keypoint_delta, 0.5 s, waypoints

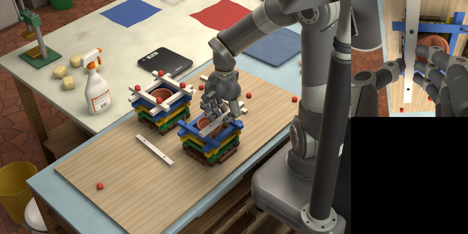R 67 1045 1239, -5 100 5, -70 -7 71, 12, tips 0 -18 174, 30 17 177, 0 17 177, -30 17 177. Base. Camera 1244, -6 64 77, 100 9 0

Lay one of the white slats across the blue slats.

R500537500491499508508501491t500517493i500489496m500489496r500489496 B500500500
